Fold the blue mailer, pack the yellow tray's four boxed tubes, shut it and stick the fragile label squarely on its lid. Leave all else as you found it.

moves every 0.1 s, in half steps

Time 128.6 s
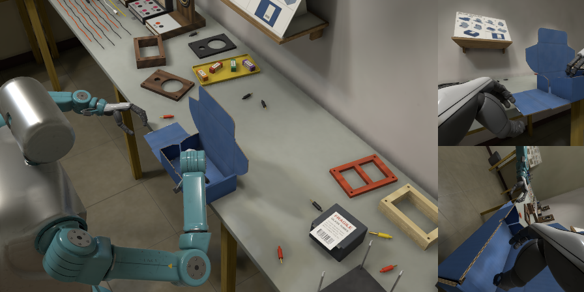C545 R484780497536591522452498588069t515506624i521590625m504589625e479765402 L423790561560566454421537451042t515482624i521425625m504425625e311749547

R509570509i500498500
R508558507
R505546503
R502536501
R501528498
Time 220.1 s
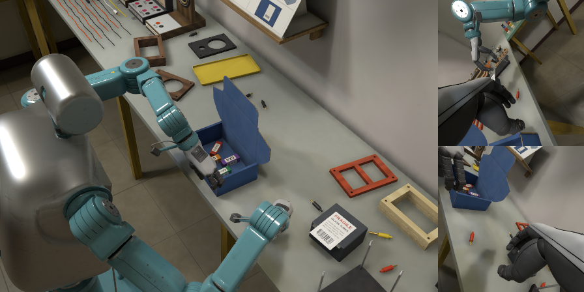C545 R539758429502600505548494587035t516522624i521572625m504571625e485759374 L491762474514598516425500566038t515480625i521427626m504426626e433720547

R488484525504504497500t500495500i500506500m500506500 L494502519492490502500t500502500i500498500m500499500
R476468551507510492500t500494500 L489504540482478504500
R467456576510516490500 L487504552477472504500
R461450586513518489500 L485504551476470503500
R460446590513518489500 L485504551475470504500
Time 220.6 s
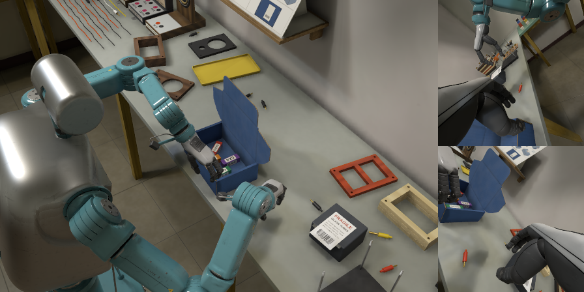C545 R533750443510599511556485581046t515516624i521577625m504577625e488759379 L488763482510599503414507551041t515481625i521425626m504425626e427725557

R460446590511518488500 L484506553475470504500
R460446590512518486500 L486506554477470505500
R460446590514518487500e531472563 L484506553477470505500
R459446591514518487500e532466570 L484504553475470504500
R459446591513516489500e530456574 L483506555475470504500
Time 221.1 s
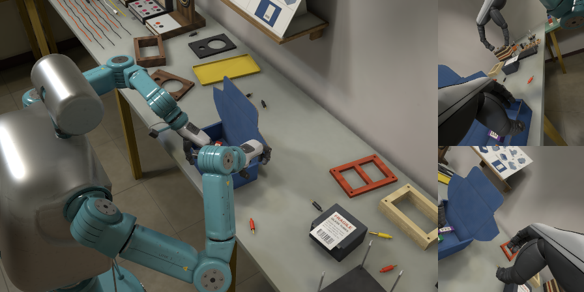C545 R523735467524595519566470569046t515516624i521578625m504577625e496753396 L484764495508598482403512523041t515481625i521425626m504425626e415733569

R459446591513516489500e527446575 L484506553477470505500
R460446590514518487500e526434574 L483506552477470504500
R460448590514518487500e516438587 L483506552476470503500e446518532
R460448592513518489500e504448600 L484508553475470504500e443514528
R464448594513516489500 L484506553475470504500
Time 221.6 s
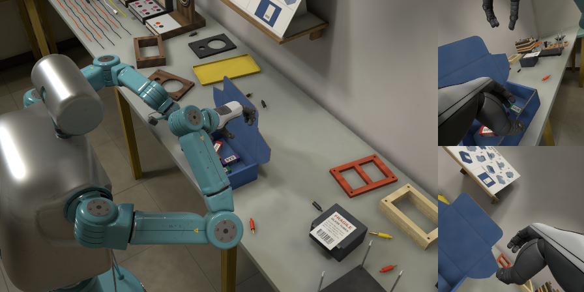C545 R514723489536590524572456555046t515516624i521578625m504577625e501738419 L480766507511593465401511496041t515481625i521425626m504425626e400738578

R473452595511516488500 L483506552477470505500
R499468598509512491500 L483508552477470505500
R526486597506508494500e485466556 L484514550477470504500
R541512582e493474526 L486534542480476503500
R543532563e496496511 L490554531485482503500
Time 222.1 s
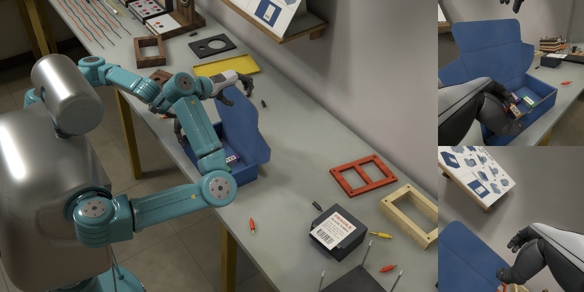C545 R514715517546585525574447542047t515516624i521578625m504577625e498728438 L476769521520584449406502467041t515481625i521425626m504425626e386743582

R528548536 L494564515492490502500
R513554514 L497562505
R504536500 L500538500
R501514498
hold
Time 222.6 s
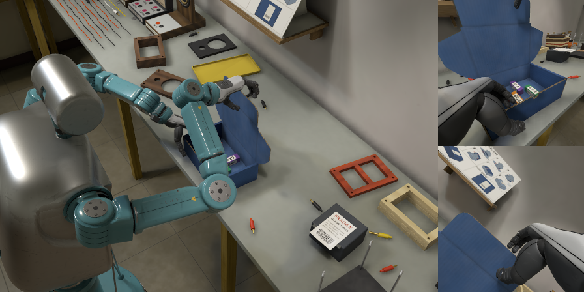C545 R518724521546585526573447543047t515516624i521578625m504577625e497733438 L475781523521582447407500462041t515481625i521425626m504425626e381749581

hold
Rt500503500i500498500m500497500 Lt500495500i500504500m500503500
Rt500505500i500496500m500495500 Lt500493500i500506500m500506500
Ri500496500m500495500 L500500500t500493500i500506500
Rt500504500i500496500m500495500 Lt500493500i500506500m500506500
Rt500503500i500496500m500495500 Lt500494500i500506500m500506500
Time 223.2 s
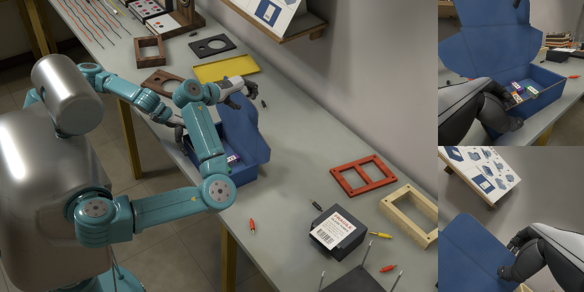C545 R518724521546585526573447543037t516521624i521573625m504572625e497733438 L475781523521582447407500462027t515474625i521432626m504432626e382749581

Rt499503500i500496500m500495500 Lt500494500i500506500m500506500
Rt499503500i500496500m500495500 Lt500494500i500506500m500506500
Rt500503500i500496500m500495500 Lt500494499i500507499m500506499
Rt500504500i500496500m500495500 Lt500493499i500507499m500506499
Rt500504500i500496500m500495500 Li500506500m500505500
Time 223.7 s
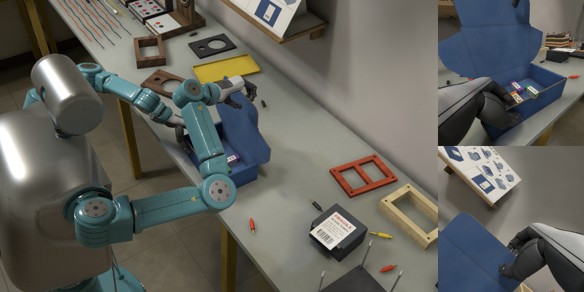C545 R518724521546585526573447543025t515525624i521567625m504564625e497733437 L475781523521582447407500462008t516464624i521442625m504441625e382749581

Rt500504500i500496500m500495500 Lt500496500i500504500m500504500
Rt500504500i500496500m500495500 Lt500496500i500505500m500505500
Rt500504500i500496500m500495500 Lt500501500i500501500m500505500
Rt500504500i500496500m500495500 Lt500496499i500503499m500501500
Rt500504500i500496500m500495500 Lt501487495i499508496m500502498
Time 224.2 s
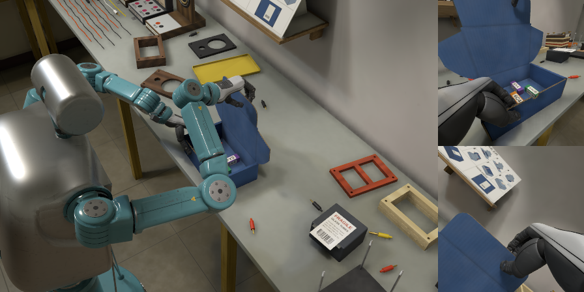C545 R518724521546585526573447543014t515531624i521561625m504557626e497733438 L475781523521582447407500462001t516462625i521446626m504447626e381749581

Rt500504500i500496500m500494499 Lt502478491i499513494m500504497
Rt500504500i500496500 Lt502477490i499515494m500505497
Rt500504500i500496500m500497500 Li498515494m500506497
Rt500499500i500495500m499500500 Li497515493
Ri500495500
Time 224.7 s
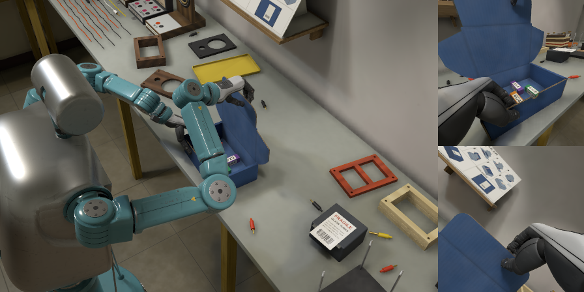C545 R518724521546585526573447543004t515535625i521554625m504552626e497733437 L475781523521582447407500462000t515460624i519447625m504448624e382749581

Rt500505499i500498499m500497499 Lm501505497
Rt501515496i500494497m501494498
Rt502523492i499490495m501492496
Rt502523491i499488494m501491495
R498500499501500498500t502522491i499487494m501490495
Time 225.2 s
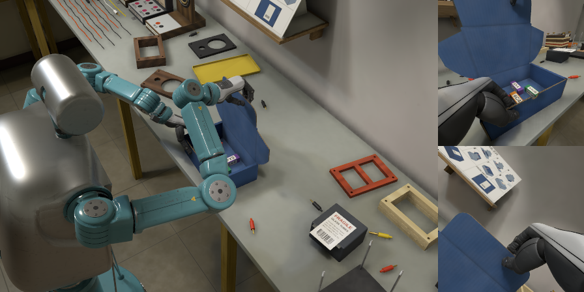C545 R518724521546585526573447543000t515538624i520552624m504551626e497733438 L475781523521582447407500462000t515460624i518447625m504447624e382749581

R490502492507500488500 L500504500
R480504487515500476500 L498508499
R471508482519500469500 L498508499
R469512483518500467500
R467520482518500467500e502532471
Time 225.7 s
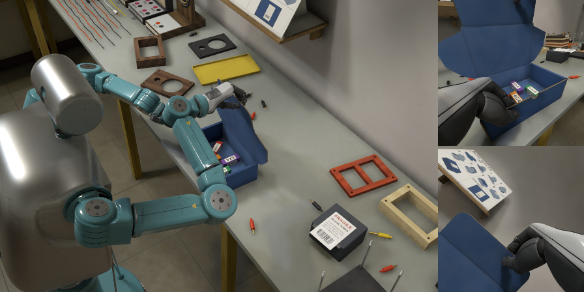C545 R513725518562570536560429535000t515538624i521552625m505551626e498739432 L475781523522582447407500462000t515459624i518447625m505447624e381749581

R464526478520500468500e500534470
R461536476519500469500e497540473
R464544478516500470500m500489494e495542477
R476554485516502470500e492544477
R490562492517502469500t503517493i499484493m500487493e489544478
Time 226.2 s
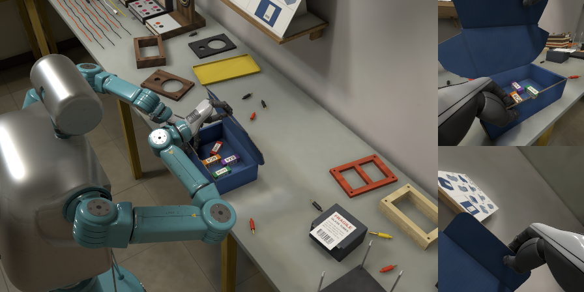C545 R504729513577545545539411522000t515541623i521554625m505553627e497749426 L475781523522582447407501462000t515459624i518447625m505447624e381749581

R501570498517502469500t502515494m500485492
R507574504516500470500
R512570507516500472500
R514558508511502476500t503520492i498488495m502488493
R507522504500502496500e497504501
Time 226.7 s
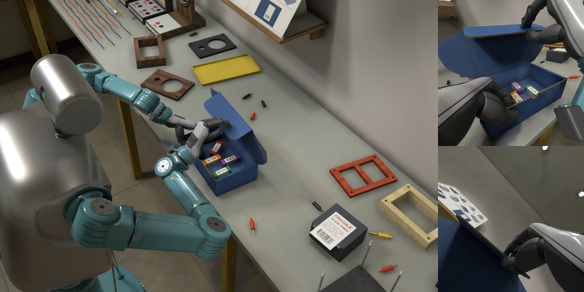C545 R504743513586510550509401505000t516537624i521551624m504553626e494759422 L475781523522582447407501462000t515459624i518447625m505447624e381749581

R500486500488500518500e509484500
R500464500482500533500m499485492e512472502
R505456503479500534500e513468510
R507454504480500532500e512466516 L498504499t501479491i501516493m500505498
R509458505482500529500 L498502499
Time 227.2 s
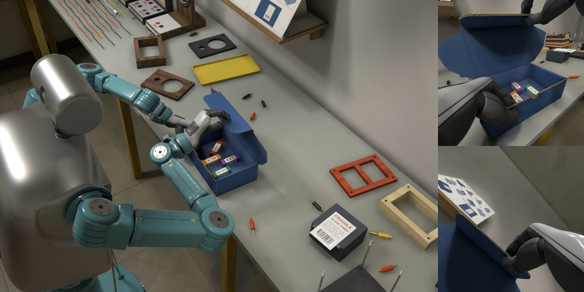C545 R504736513581535547530406518000t516538624i521551624m508551625e496752424 L475781523522582447407500462000t515459624i518447625m504447624e381749581

R505472503489500519500
L498502499
L500502500i503517492
hold
Rt502516494i500492497m497490495 Lt501484494i501514494m500504499
